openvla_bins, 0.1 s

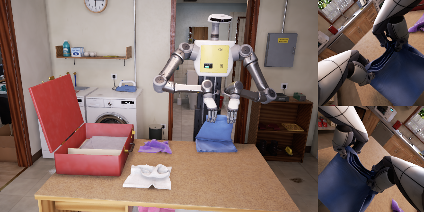R 356 93 1685, -2 94 35, 16 35 -92, 0, tips 18 48 132, 27 62 137, 7 61 136, -11 53 131. L 477 99 1677, 2 94 35, 33 -34 88, 0, tips 19 -50 131, 25 -65 137, 6 -61 137, -11 -54 131. Base. Camera 729, 1 -96 -27

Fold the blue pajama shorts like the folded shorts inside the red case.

127 134 125 132 128 129 0 128 128 128 128 128 128 128 128 128 128 128 128 128 134 125 131 128 127 0 128 128 128 128 128 128 128 128 128 128 128 128 128 128 128
